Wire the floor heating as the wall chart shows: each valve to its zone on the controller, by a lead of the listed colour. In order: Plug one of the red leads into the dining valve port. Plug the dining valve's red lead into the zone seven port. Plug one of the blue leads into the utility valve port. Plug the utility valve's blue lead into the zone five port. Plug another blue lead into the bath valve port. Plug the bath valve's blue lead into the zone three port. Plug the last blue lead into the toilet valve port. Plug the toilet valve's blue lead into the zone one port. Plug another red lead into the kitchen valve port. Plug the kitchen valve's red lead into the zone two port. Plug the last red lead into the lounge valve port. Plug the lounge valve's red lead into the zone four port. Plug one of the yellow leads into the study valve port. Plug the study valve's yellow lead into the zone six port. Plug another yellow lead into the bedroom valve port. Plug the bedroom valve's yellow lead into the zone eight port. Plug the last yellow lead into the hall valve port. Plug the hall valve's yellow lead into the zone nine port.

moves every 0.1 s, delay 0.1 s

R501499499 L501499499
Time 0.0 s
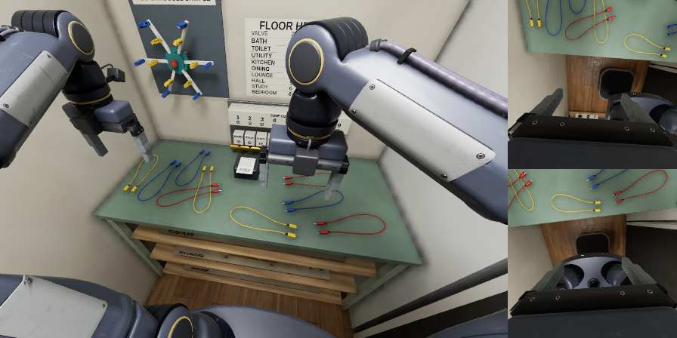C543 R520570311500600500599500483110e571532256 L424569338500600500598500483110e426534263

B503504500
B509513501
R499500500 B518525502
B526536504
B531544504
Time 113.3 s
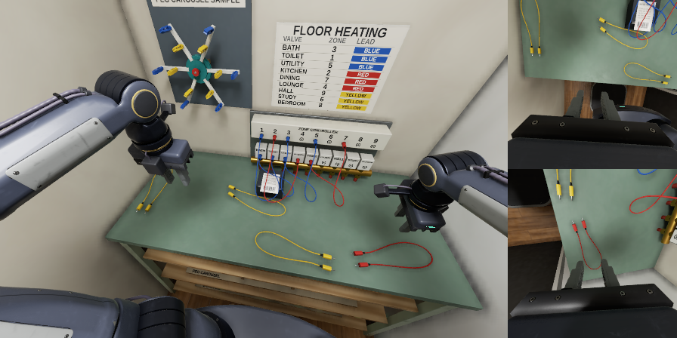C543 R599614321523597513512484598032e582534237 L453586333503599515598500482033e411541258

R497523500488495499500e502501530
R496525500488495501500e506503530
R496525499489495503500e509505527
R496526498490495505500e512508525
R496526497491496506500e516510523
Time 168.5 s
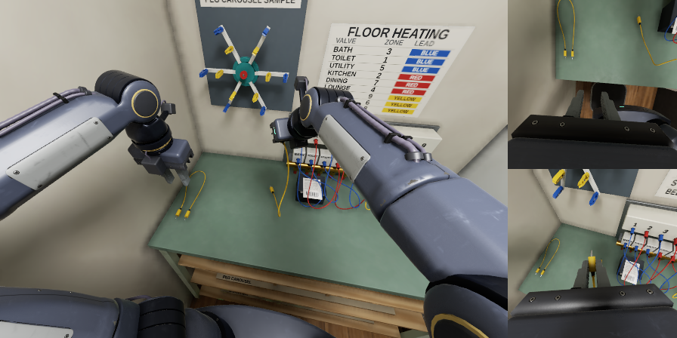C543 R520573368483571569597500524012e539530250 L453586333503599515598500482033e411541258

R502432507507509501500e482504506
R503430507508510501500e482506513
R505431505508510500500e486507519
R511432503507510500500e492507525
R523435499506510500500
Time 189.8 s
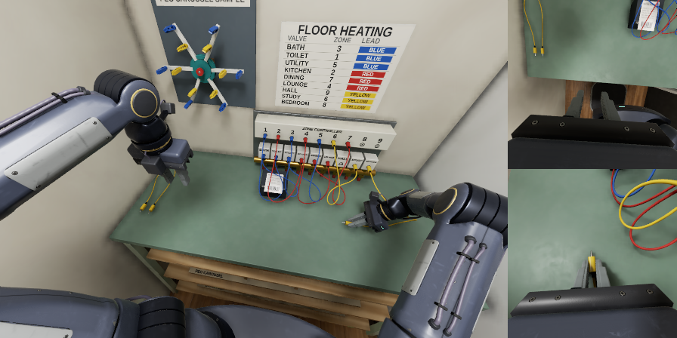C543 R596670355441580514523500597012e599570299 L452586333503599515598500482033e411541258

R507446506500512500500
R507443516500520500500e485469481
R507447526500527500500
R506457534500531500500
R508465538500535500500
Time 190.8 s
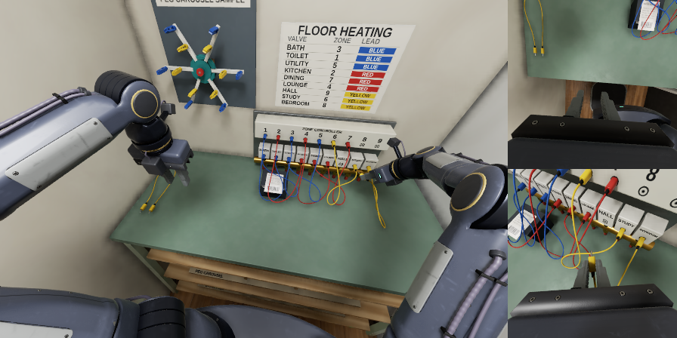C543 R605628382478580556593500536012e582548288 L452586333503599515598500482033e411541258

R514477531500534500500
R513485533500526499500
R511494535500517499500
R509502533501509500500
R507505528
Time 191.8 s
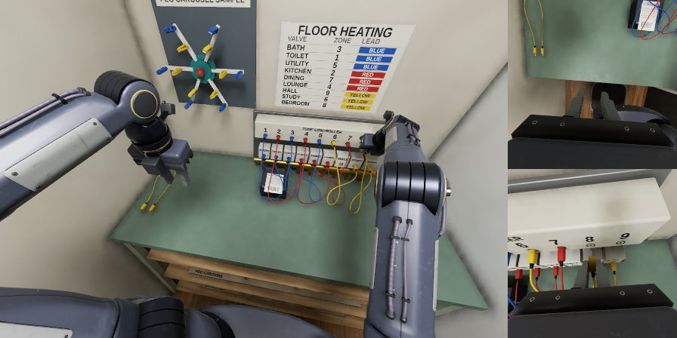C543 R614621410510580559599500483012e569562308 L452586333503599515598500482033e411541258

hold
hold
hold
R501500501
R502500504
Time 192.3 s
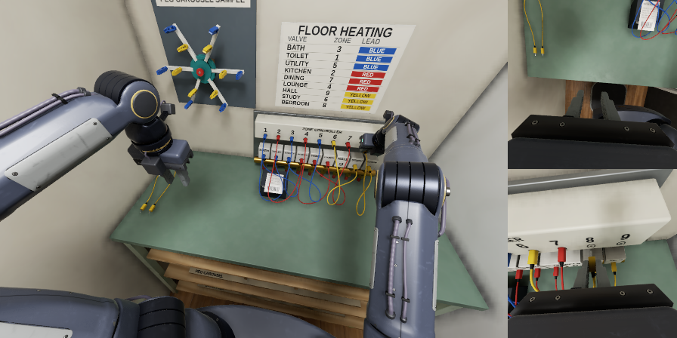C543 R614620410510580559599500483012e569563308 L452586333503599515598500482033e411541258

R502500507
R502499509
R501498509
R502499510
R503500511
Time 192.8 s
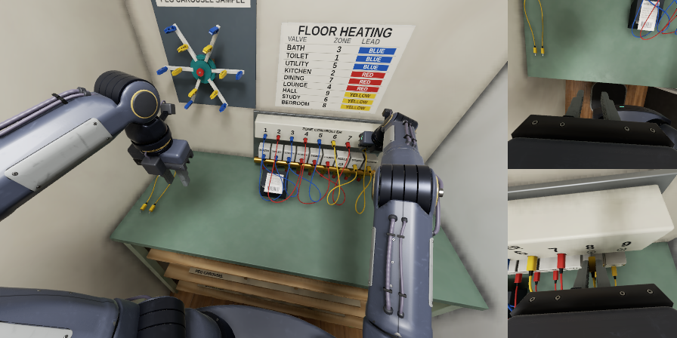C543 R615620414510580559599500483012e571567311 L453586333503599515598500482033e411541258

R502500510
R502500508
hold
R501500502
R500500498
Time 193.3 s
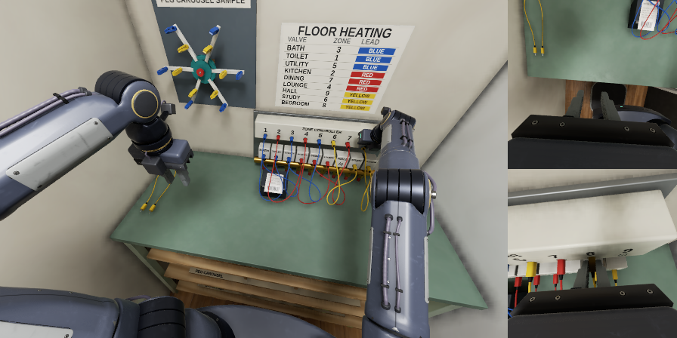C543 R615620417509581558599500483012e573572314 L453586333503599515598500482033e411541259

hold
R500500498
R500500498500500500500
hold
R500500498500500500520
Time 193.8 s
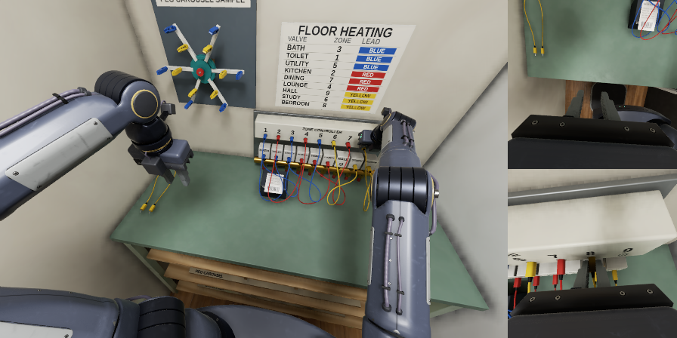C543 R615620416510580559599500483012e572570312 L452586333503599515598500482033e411541258

hold
hold
hold
hold
R500498499
R500496498 L499500500500499500500
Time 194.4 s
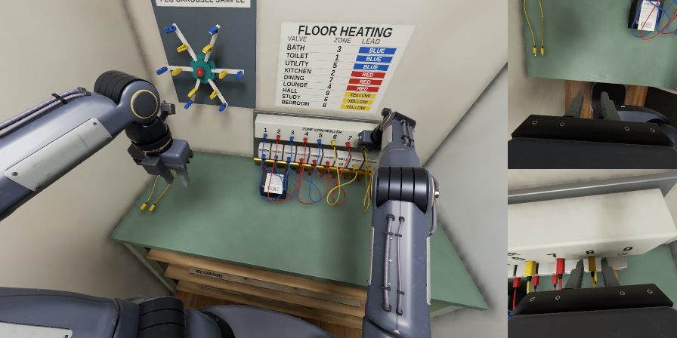C543 R615621416510580559599500483032e571569312 L452586333503599515598500482033e411541258

R499489491 L493506506501492500500
R496479483 L487513513502484500500
R493470472498500500500e487472482 L478520520503475500500
R490467463496500501500e484468477 L472524525504468500500
R487470455494500501500 L469527526505465501500
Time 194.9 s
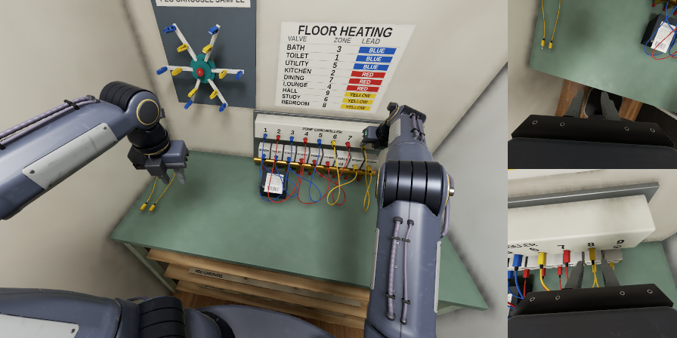C543 R613611407510581558599500483032e568561307 L446593340498598518599500510033e413539258

R485474450491500501500 L468527526505464502500
R482479446489500502500 L467527525504465502500
R481481442488500503500 L466528526504464502500
R480482441487500502500 L466527523504464503500
R480482441487500502500e487480466 L466527521504464504500
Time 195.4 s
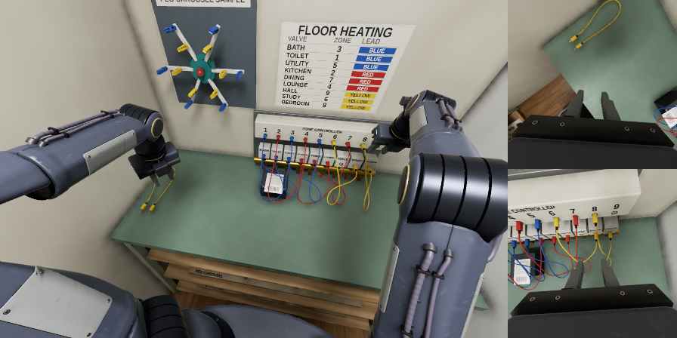C543 R604599380507589544599500483032e561543289 L428608354482597518572500569033e427534266

R480481440486500502500e488482465 L467528520503463504500
R480481441486500503500e493484465 L467528519503463504500
R481481443487500503500e496486464 L468527518502464505500
R482482446488501502500 L469527516502464505500
R486485457490501501500 L472527514501464504500
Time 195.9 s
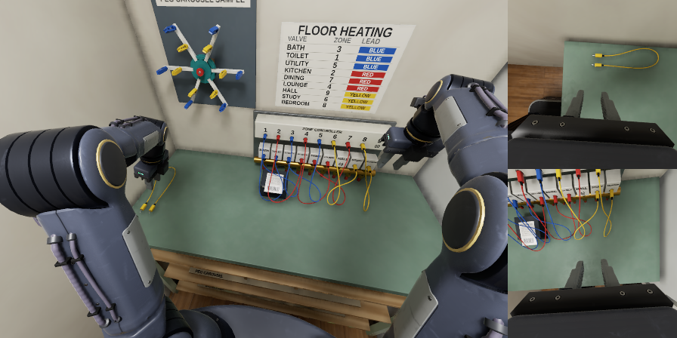C543 R594589350504597523599500483032e556533268 L411623364467594504514501599033e447535290

R489489467492500501500 L473528514500464504500
R494494482 L475528513499464504500
R498497493 L477528512499464505500
L479527512499465504500
L481527512498465504500
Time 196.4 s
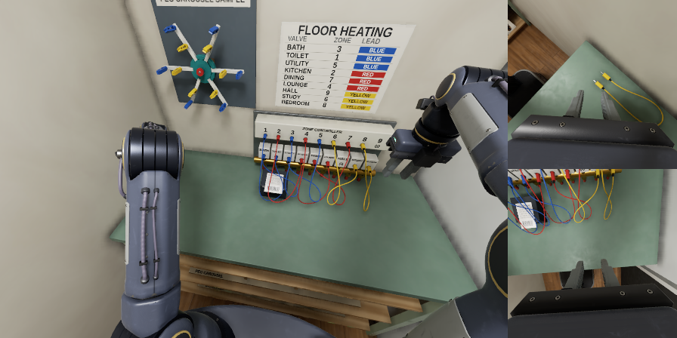C543 R590586339503599515599500483032e557531258 L397638372465591478448500586033e454553318

L483527511498466503500
L486528511498465503500
L489529509497467502500
L492531506497469501500
L496530499498475501500
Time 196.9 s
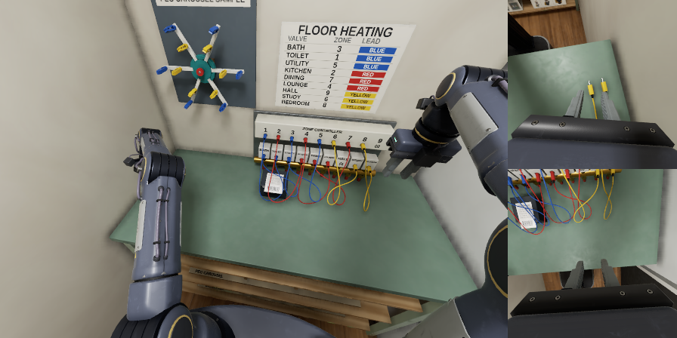C543 R590586339503599515599500483032e557531258 L390653377482588456408500539033e442582337

L499527493498481501500
L501515494499489500500
L501505497500496500500
hold
hold
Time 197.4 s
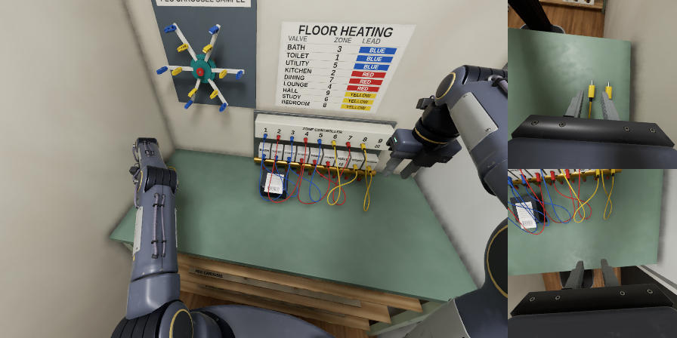C543 R590585339503599515599500483032e558531258 L389663376492586450401500516033e433596339

hold
hold
R501500498
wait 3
L500509493
L499519488501499500500
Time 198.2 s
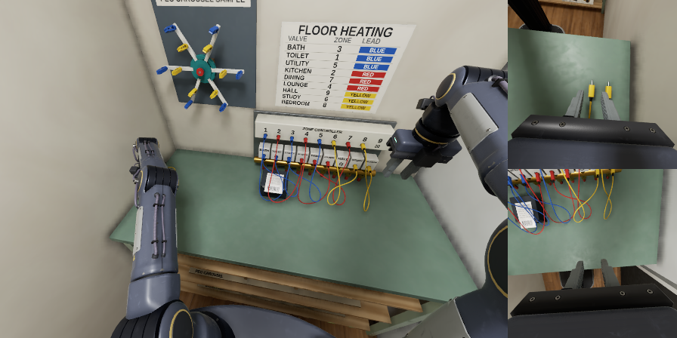C543 R591586339503599515599500483032e557531258 L389663376492587451401500516033e433595339

L499522490
L500520496500500500468
L501513499
L501504499
hold
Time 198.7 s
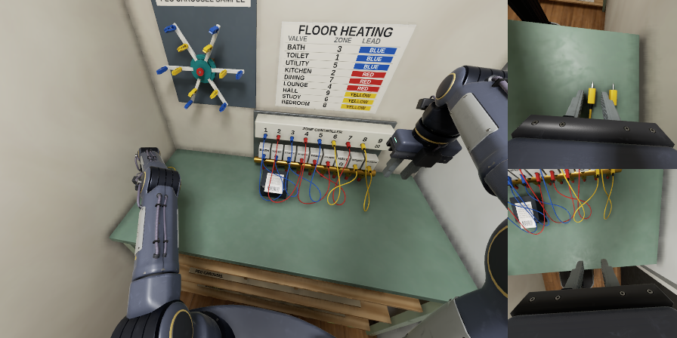C543 R591586339503599515599500483032e558531258 L388672373492587450401500516033e434597340

hold
hold
hold
hold
hold
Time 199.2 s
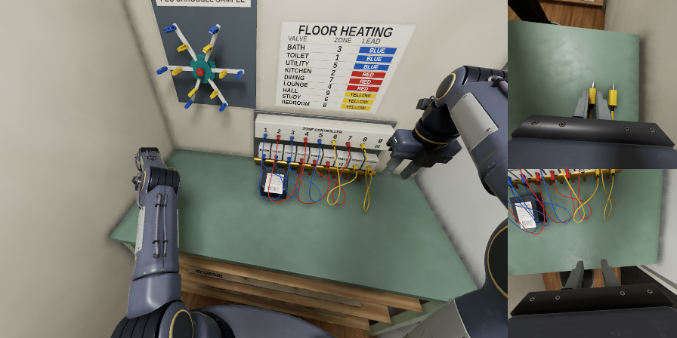C543 R591586339503599515599500483032e558531258 L388672373492587451401500516013e434597340

hold
L501497499
L501485499
L501470499
L503455498500504501500
L506446498499510501500
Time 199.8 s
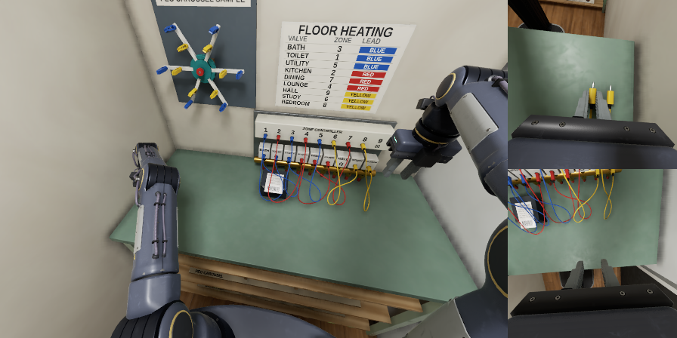C543 R591586339503599515599500483032e558531258 L389664373492587451401500516013e435593339

L513445499498520501500
L518448501497528501500e537462490
L521454503496532502500e541465487
L522458505497535502500e539464482
L523460507497535503500
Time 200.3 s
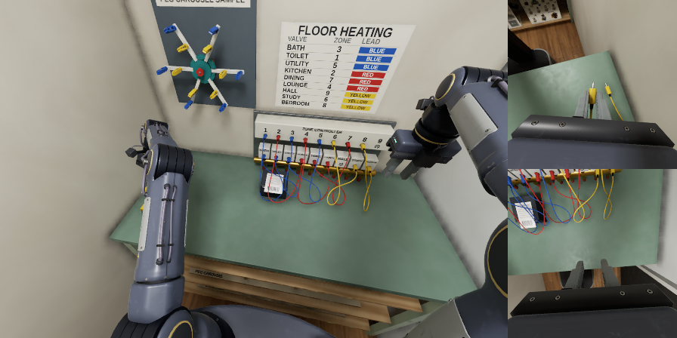C543 R591586339503599514599500483032e557530258 L397638374469584456418500558013e450573334

L523460509497535503500
L523458512498535503500
L521456513498535504500
L518452513498534505500
L516448514499535505500
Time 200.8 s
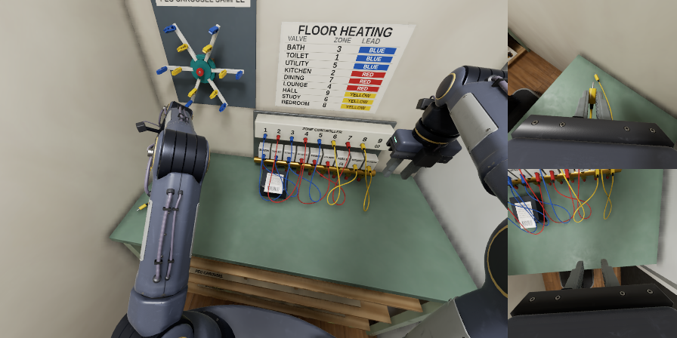C543 R590586339503599514599500483032e557531258 L408616380443580482470500595013e465555320

L513444514500535505500
L511439514500535506500
L507437514501533507500
L505435514502532507500
L502432512503531506500
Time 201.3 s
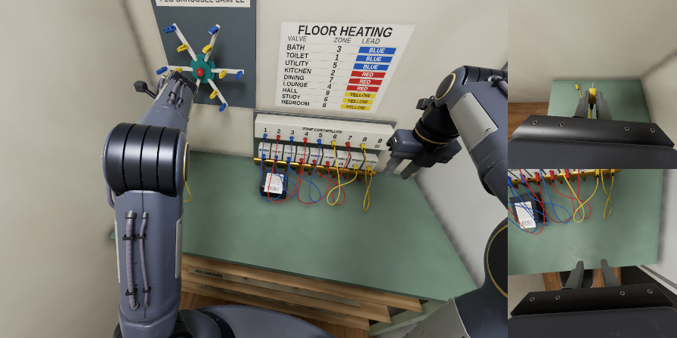C543 R590586339503599514599500483032e557531259 L414585389436573522533500594013e464540300

L501433510504530506500
L501434509504529505500
R500499499 L502433509505528505500
L504431508506529505500
L508432506506529504500
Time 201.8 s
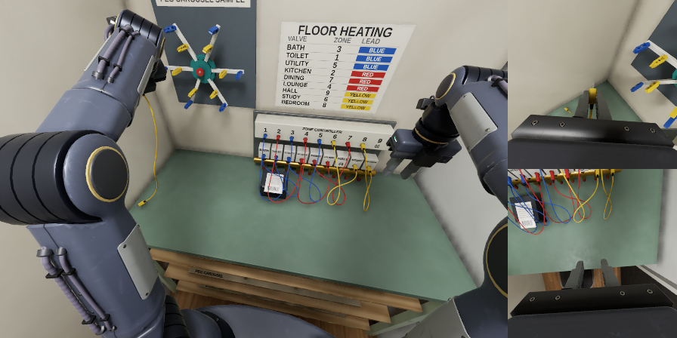C543 R591586339503599515599500483032e557531259 L415549394451564559577500564013e450533285

L514432502506529503500
L522435499506529503500
L535443492505529502500
L547453485505527501500
L555468479503522501500
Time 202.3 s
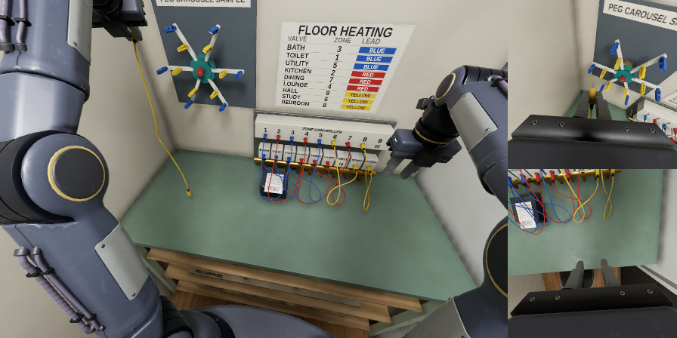C543 R591586339503599515599500483032e557531259 L427517394486556582599500517013e443534286

L560479475502518500500
L561488474500514500500
L559492474500513500500
L547495479500510500500
L535496483500508500500
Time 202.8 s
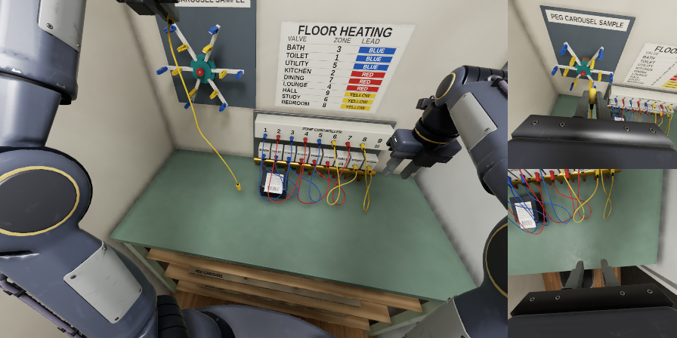C543 R591586339503599514599500483032e557531259 L458508382510553584599500488013e443532279

L518498490
L506499496
hold
hold
hold
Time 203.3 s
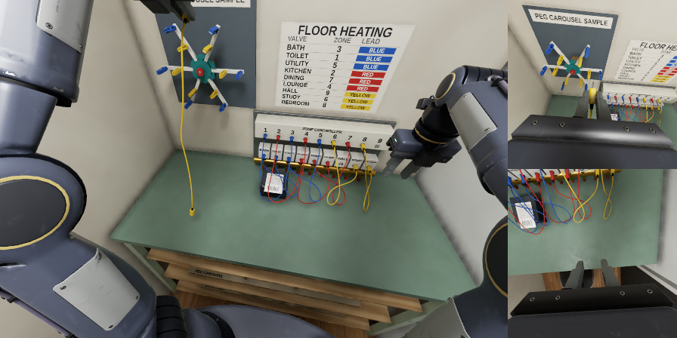C543 R591586339503599515599500483032e557531259 L465507379514554583599500483013e443531276

hold
hold
B500496500
B500487500
B500475500
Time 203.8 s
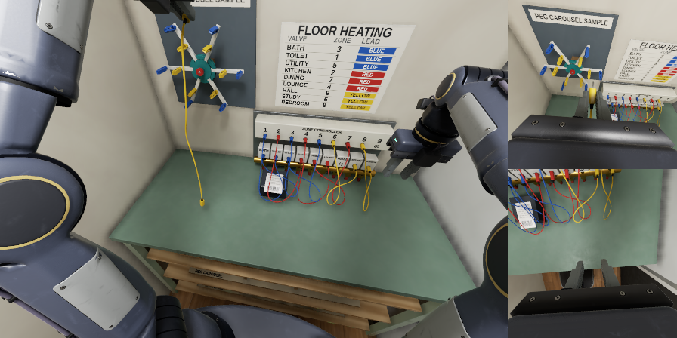C543 R591585339503599514599500483032e557531259 L465507379514554583599500483013e444531276

B500463500
B500452500
B500444500
L501499498 B501438500
B501436500
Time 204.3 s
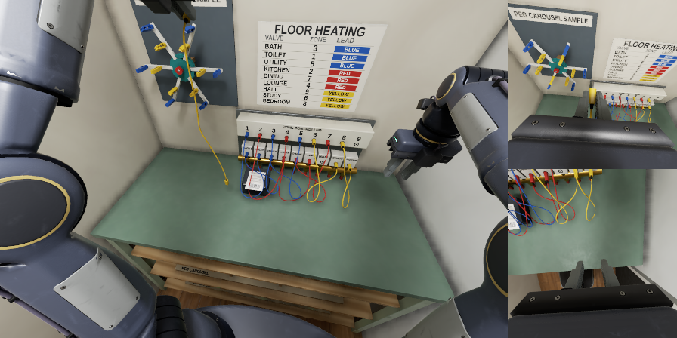C543 R591586339503599515598500483032e554531260 L465507379514554583598500483013e441531277

B500434500
B500436500
B500441500
B500449500
B500458500
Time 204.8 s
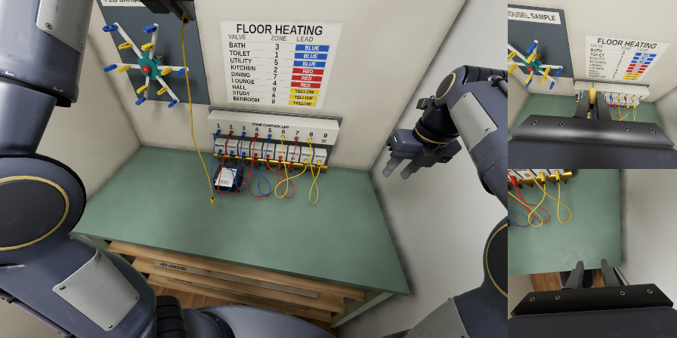C543 R590586339502599515599500483032e554531260 L465507379514554583599501483013e440531277

B500469500
B500483500
hold
hold
hold
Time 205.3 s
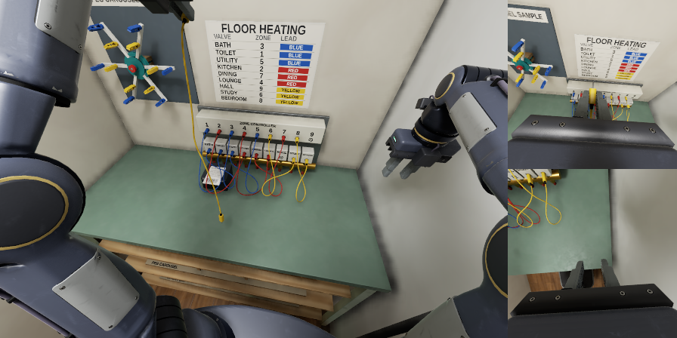C543 R590586339502599515599500483032e557531259 L464507379514554583599501483013e443531276

hold
hold
hold
hold
hold
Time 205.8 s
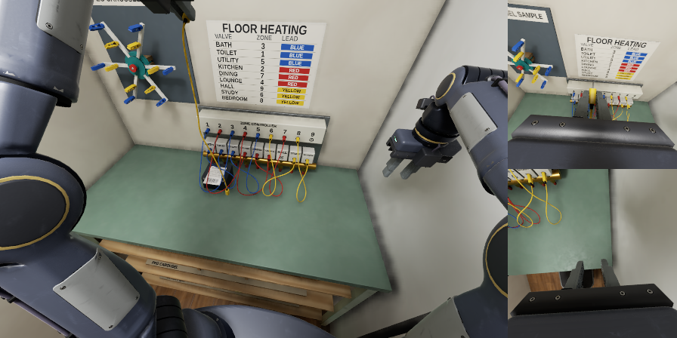C543 R591586339503599515599500483032e557531259 L465507379514554583599500483013e443531276

hold
L501513500
L503529502499500500500
L506544503
L511553502498500500500
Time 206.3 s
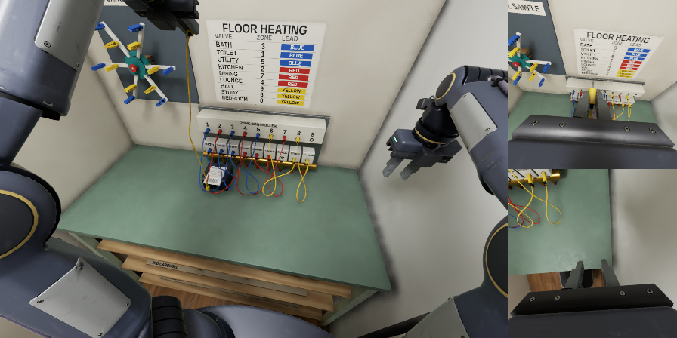C543 R591586339503599515599500483032e557531259 L466515380514554583599500483013e440531273

L519558500498500500500
L526557499497500500500
L531555497496500501500
L536554496495501501500
L539553495494501501500
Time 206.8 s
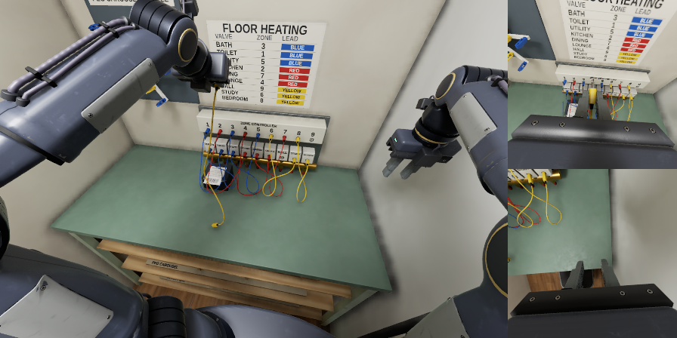C543 R591586339503599515599500483032e557531259 L478546381514558580599500483013e432532268

L538551495494500501500
L539551495495500501500
L539550495495500501500
L540551496494500500500
L540551499494500501500
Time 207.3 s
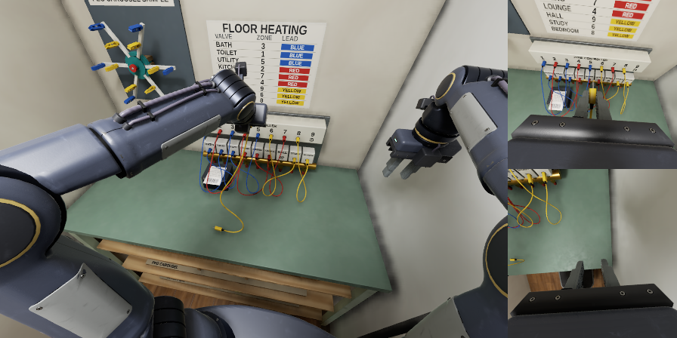C543 R591586339503599515599500483032e557531259 L499573379513566574599500483013e443531273

L538550503494500501500e544502518
L538551506493501501500e547506522
L537548513491501501500
L535547520490500501500
L531544529490500501500
